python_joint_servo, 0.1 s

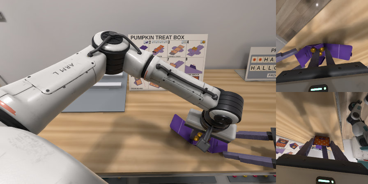R joints 48 48 -54 83 -65 69 105, 491 -129 44, -2 81 -58, -100 -3 0, 75. L joints 92 6 -106 91 76 -74 91, 474 -28 23, 25 1 -97, -4 100 0, 23. Torso joints 356. Base. Head 31 43. Camera 141 43 500, 63 38 -68, 52 -86 0
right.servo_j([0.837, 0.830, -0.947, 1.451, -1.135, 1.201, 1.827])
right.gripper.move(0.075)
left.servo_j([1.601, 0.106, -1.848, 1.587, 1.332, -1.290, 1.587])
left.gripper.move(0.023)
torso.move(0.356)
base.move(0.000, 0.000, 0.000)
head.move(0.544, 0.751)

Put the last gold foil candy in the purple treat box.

right.servo_j([0.837, 0.831, -0.947, 1.452, -1.135, 1.200, 1.827])
right.gripper.move(0.070)
left.servo_j([1.593, 0.106, -1.853, 1.588, 1.322, -1.285, 1.592])
left.gripper.move(0.020)
head.move(0.543, 0.751)
